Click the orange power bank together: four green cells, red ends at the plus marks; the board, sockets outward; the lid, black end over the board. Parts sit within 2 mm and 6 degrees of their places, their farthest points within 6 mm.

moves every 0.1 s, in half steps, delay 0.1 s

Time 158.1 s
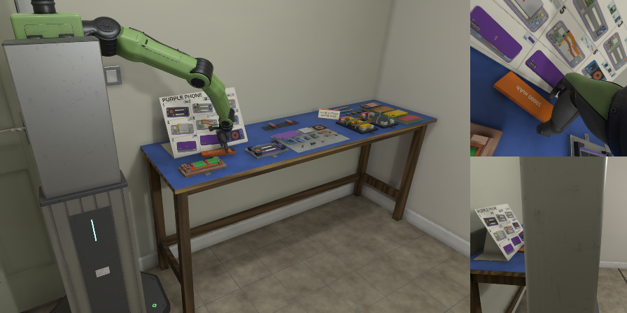C526 R488671632518598505468501595043t515507624i515586626m507544574r490540566e467567568

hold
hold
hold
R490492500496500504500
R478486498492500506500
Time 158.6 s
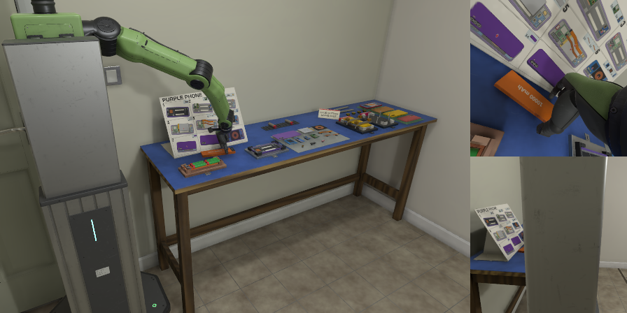C526 R487671632517598504468501595043t515507624i515586626m507544574r490540566e467567568

R470488498492498506500
R468496496494498506500
R474506496498500504500
R482512496500502500500
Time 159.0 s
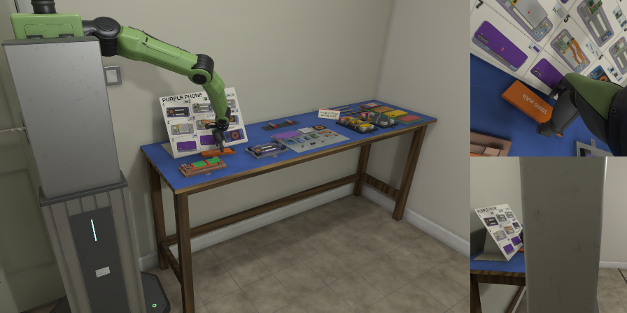C526 R481670631513599500467504594043t515507624i515586626m507544574r490540566e469563569

hold
hold
R500500500500498500500
hold
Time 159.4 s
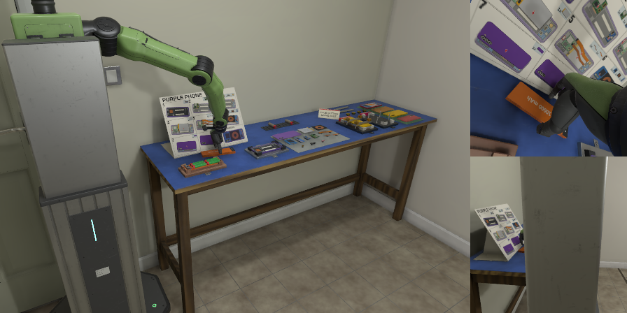C526 R480671631514599501468504595043t515507624i515586626m507544574r490540566e468564569

R500500500500500500500
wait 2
R498506500502500498500
R498512500504500496500t500505500i500497500
R500516498504500496500t500506500i500496500
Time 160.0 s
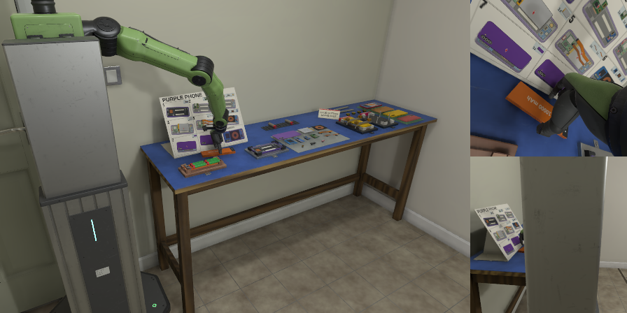C526 R480672631514599501468503595043t515507624i515586626m507544574r490540566e468565568

R500514498504500496500i500496500
R500512500t500504500i500496500
R500506502502500498500t500503500i500495500
R500504500t500503500i500495500
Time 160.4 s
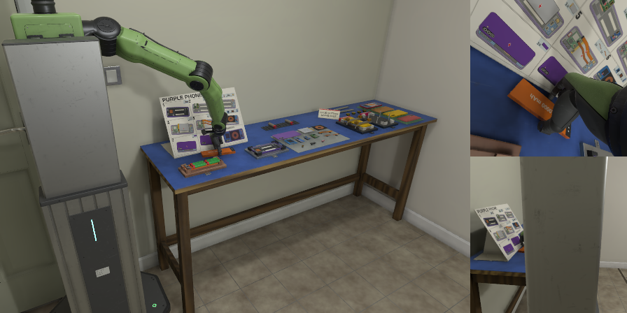C526 R480675631517598504468501595034t515514624i515581626m507544574r490540566e467569566

Rt500503500i500495500
Rt500504500i500494500
hold
Rt501500500i501498500
